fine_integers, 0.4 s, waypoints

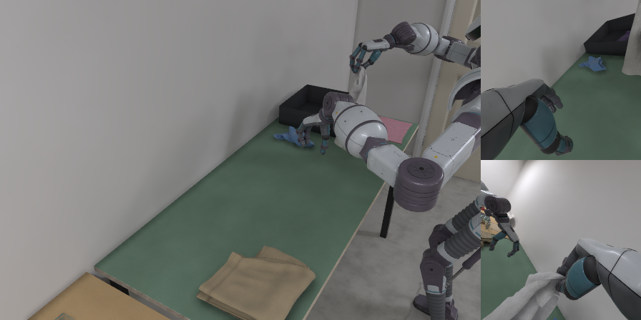R 581 -65 1257, 36 36 -86, 62 60 51, 0, tips 19 48 153, 31 64 155, 5 61 153. L 591 338 1067, 0 0 -100, -94 34 0, 70, tips 22 -13 153, 30 -103 155, 6 -103 155. Base. Camera 35 1725 1905, 47 -71 -52, -84 -54 -2
58076,-6460,125737,11089,26222,7234,0,1937,4809,15255,3077,6396,15530,501,6112,15283,59074,33805,106684,17971,-25751,-48,7015,2156,-1269,15336,2975,-10317,15482,590,-10330,15459,0,0,0

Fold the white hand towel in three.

59264,-3134,131450,10775,25438,8673,0,2550,8274,13640,2789,3764,14234,639,5278,14867,59081,33774,106673,17865,-25805,-39,6973,2158,-1279,15338,2945,-10213,15461,594,-10350,15462,-1,-28,1
